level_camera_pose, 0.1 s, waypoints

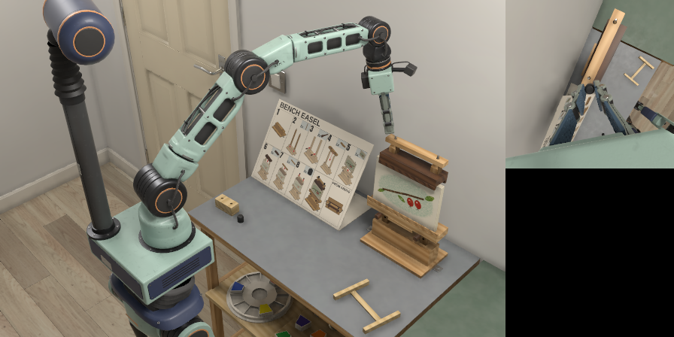R 341 926 1478, 22 98 -3, -14 0 -99, 21. Base. Camera 1350, -2 58 81, 100 4 0
R585732619522598497486500401021 B500500500

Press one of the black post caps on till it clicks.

R585732619521598497486500401000 B499500500
